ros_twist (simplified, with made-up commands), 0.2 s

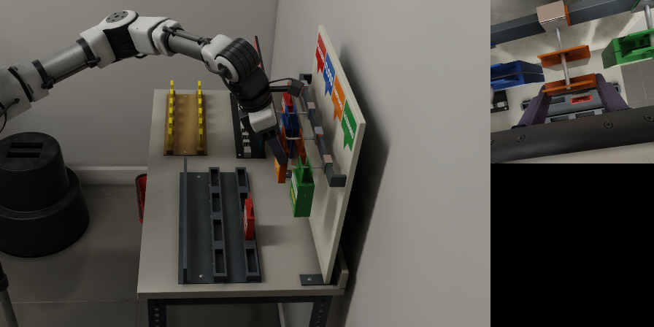R 872 -86 255, 44 0 -90, 1 -100 1, 64. Base. Camera 677 -1064 971, 10 79 -61, 99 -8 6

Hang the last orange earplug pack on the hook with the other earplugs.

twist: {linear: {x: 0.053, y: -0.002, z: -0.017}, angular: {x: 0.00, y: 0.00, z: 0.00}}
gripper: {position: 0.062}
cmd_vel: {linear: {x: 0.000, y: 0.000}, angular: {z: 0.00}}
